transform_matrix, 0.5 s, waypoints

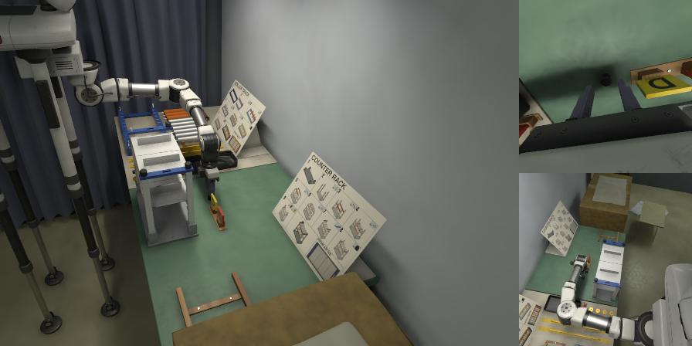R 631 -377 48, 0 -1 -100, 1 -100 1, 44. Base. Camera 304 -1512 908, 37 75 -55, 92 -40 6
matrix: 1.000 0.009 -0.004 0.631 0.009 -1.000 -0.006 -0.377 -0.004 0.006 -1.000 0.048; gripper: 0.044
base: 0.000 0.000 0.000

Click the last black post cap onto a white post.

matrix: 1.000 0.001 0.005 0.631 0.001 -1.000 -0.003 -0.377 0.005 0.003 -1.000 0.014
